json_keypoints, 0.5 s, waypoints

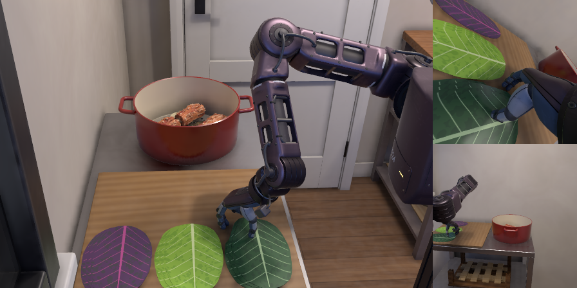R 428 5 27, -5 2 -100, 88 -48 -5, 52, tips 12 7 104, 20 72 105, 6 72 105, -8 34 56, -17 33 50. Base. Camera 449 800 763, 3 -84 -55, -100 -5 2
{"arm": {"points": [434.5, 3.2, 147.0, 396.8, 22.5, 29.1, 460.2, -11.9, 25.3], "thumb": [12.4, 7.0, 104.3], "index": [19.7, 71.9, 104.9], "middle": [5.6, 71.8, 105.1], "ring": [-8.0, 33.8, 55.6], "little": [-17.5, 32.7, 49.8]}, "base": [0.0, 0.0, 0.000]}

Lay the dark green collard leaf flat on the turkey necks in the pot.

{"arm": {"points": [433.4, 3.1, 142.9, 400.4, 20.2, 24.6, 455.0, -9.5, 21.4], "thumb": [12.5, 12.1, 104.3], "index": [19.6, 65.9, 104.9], "middle": [4.7, 67.0, 104.8], "ring": [-8.0, 33.7, 54.9], "little": [-17.7, 32.7, 49.2]}, "base": [-0.1, 0.0, 0.000]}
